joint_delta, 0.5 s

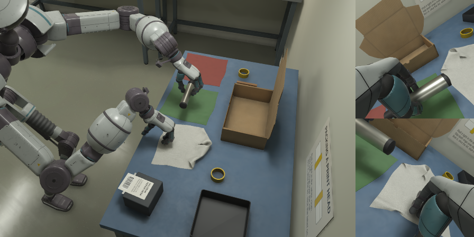R joints 78 16 -43 101 24 -102 45, 775 2 871, -12 0 -99, 99 0 -12, 75, tips 13 -27 146, 30 67 154, 6 69 155. L joints 105 50 -67 102 54 -76 49, 833 235 971, 0 -1 -100, -100 0 0, 29, tips 21 -32 153, 29 -80 155, 6 -81 155. Torso joints 385. Base. Camera 1096 -807 1939, -20 65 -74, 96 29 0

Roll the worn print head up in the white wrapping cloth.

R474514502560499468517501t500500500i499504500m500500500 L501500501500501499500485t501476494i501514495m500508497 B500500500
